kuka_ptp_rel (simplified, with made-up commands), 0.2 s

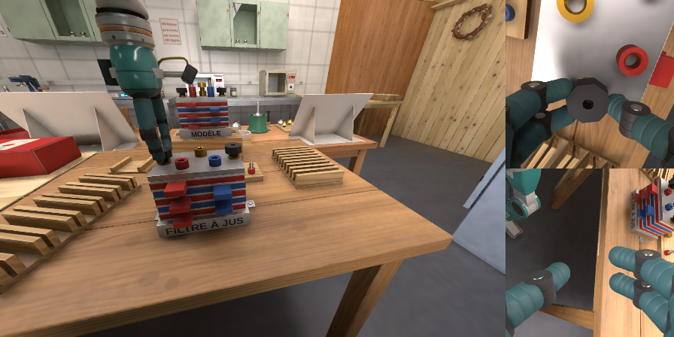R joints 33 51 21 125 -61 110 -173, 296 -224 280, -10 73 -68, 55 61 57, 30, tips 0 -24 145, 12 23 147, -12 23 146. L joints 117 93 -115 127 -81 66 -79, 360 318 150, 0 -1 -100, -63 -77 1, 22, tips 0 20 145, 12 -21 146, -12 -18 145. Torso joints 472. Base. Head 28 27. Camera 189 43 253, 79 42 -45, 47 -88 0

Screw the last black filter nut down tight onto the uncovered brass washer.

R: PTP_REL {A1 -0.16, A2 -0.15, A3 -0.24, A4 -0.18, A5 -0.25, A6 0.05, A7 -0.20}
R: GRIP(30.0)
L: PTP_REL {A1 -0.61, A2 -0.25, A3 0.19, A4 -0.43, A5 0.04, A6 -0.20, A7 -11.47}
L: GRIP(7.5)
SET_torso({t1 0.9})
